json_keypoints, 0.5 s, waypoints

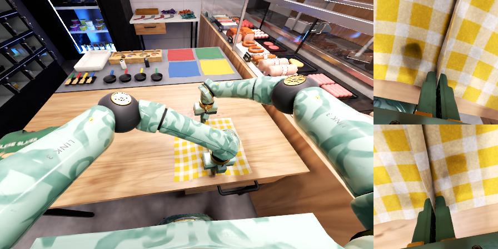R 591 -129 819, 4 0 -100, -5 100 0, 3. L 321 -133 820, -1 -1 -100, 7 -100 1, 3. Base. Head -4 52. Camera 148 -6 1352, 62 -4 -78, -7 -100 0
{"right": {"points": [586.0, -129.4, 939.3, 591.7, -140.6, 819.4, 590.6, -117.7, 819.4]}, "left": {"points": [322.1, -132.3, 940.3, 321.4, -144.3, 820.4, 319.8, -121.7, 820.2]}, "base": [0.0, 0.0, 0.000], "head": [-0.071, 0.901]}

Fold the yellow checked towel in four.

{"right": {"points": [585.8, -129.3, 969.0, 591.8, -141.9, 849.1, 590.3, -116.2, 849.1]}, "left": {"points": [321.8, -132.2, 969.2, 320.8, -143.1, 849.3, 319.4, -123.2, 849.2]}}
